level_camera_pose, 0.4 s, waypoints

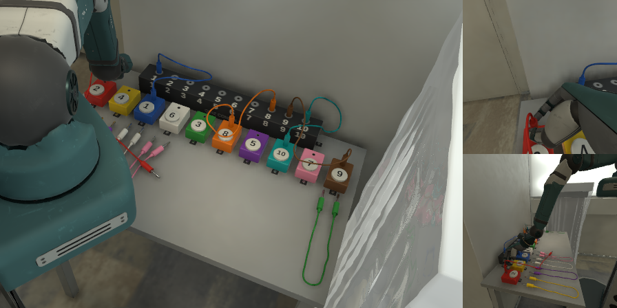R -279 854 1042, -59 71 39, 69 19 70, 8, tips 12 29 124, 16 59 125, 7 45 62. Base. Camera 1653, 7 75 66, 100 -9 0
R430713511441571539569519570008t500500500i500500500m500500500 B500500500

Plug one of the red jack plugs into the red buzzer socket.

R430710510444571544563501578008t502501500i499504500m500499504
